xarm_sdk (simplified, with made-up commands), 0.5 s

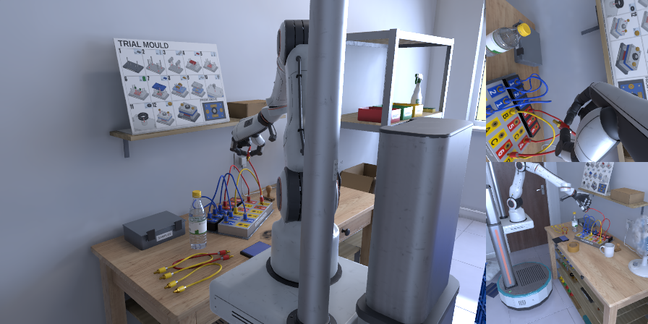R 610 -430 305, 31 -51 -80, 86 52 0, 0, tips 27 51 155, 28 80 156, 9 64 88, -15 62 78, -32 59 72. Base. Camera -335 634 641, 66 -71 -25, -74 -68 0
arm.set_servo_cartesian([609.5, -430.1, 305.0, 179.8, 36.7, 121.1])
arm.set_gripper_position(0)
arm.move_thumb(26.8, 50.9, 154.9)
arm.move_index(27.6, 79.7, 156.2)
arm.move_middle(9.2, 64.2, 88.4)
arm.move_ring(-14.8, 61.8, 78.5)
arm.move_little(-31.7, 59.4, 71.6)
base.move(0.0, 0.0, 0.0)

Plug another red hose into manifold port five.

arm.set_servo_cartesian([609.7, -429.9, 305.2, 179.8, 36.8, 121.1])
arm.move_thumb(27.7, 63.9, 148.1)
arm.move_index(29.1, 65.8, 148.3)
arm.move_middle(9.2, 64.1, 88.6)
arm.move_ring(-14.3, 62.3, 77.7)
arm.move_little(-30.9, 59.3, 71.9)
